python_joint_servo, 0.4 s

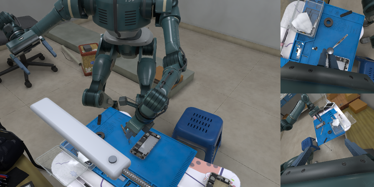R joints 21 51 3 117 -84 84 -13, 435 -238 756, 34 72 -60, 78 -57 -24, 110. L joints 59 11 -30 48 57 -100 -96, 588 137 577, -12 -40 -91, -91 40 -6, 9. Torso joints 100. Camera 1133 235 1196, -78 -9 -61, -13 99 2
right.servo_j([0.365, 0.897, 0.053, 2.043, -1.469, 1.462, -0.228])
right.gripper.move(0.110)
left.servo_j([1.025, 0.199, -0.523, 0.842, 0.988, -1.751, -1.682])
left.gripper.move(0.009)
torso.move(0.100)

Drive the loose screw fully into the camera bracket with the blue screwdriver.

left.servo_j([1.145, 0.158, -0.493, 0.524, 1.014, -1.715, -1.771])
left.gripper.move(0.000)
